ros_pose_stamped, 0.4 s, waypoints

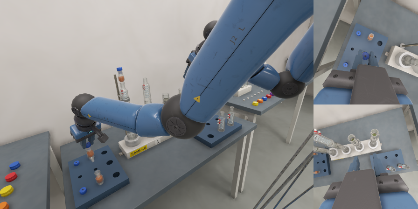R 541 -52 362, 57 -5 -82, -9 -100 0, 42. L 645 459 175, 49 9 -87, 17 -98 0, 21. Camera 41 509 533, 76 -53 -39, -60 -80 -9
right_pose: {position: {x: 0.5407, y: -0.0519, z: 0.3624}, orientation: {x: 0.953, y: -0.045, z: 0.300, w: 0.012}}
right_gripper: {position: 0.0425}
left_pose: {position: {x: 0.6447, y: 0.4588, z: 0.1751}, orientation: {x: -0.963, y: -0.085, z: -0.255, w: 0.022}}
left_gripper: {position: 0.0213}

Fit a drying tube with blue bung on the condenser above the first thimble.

right_pose: {position: {x: 0.5408, y: -0.0518, z: 0.3844}, orientation: {x: 0.953, y: -0.045, z: 0.300, w: 0.012}}
left_pose: {position: {x: 0.6447, y: 0.4588, z: 0.1971}, orientation: {x: -0.963, y: -0.083, z: -0.257, w: 0.020}}
left_gripper: {position: 0.0120}
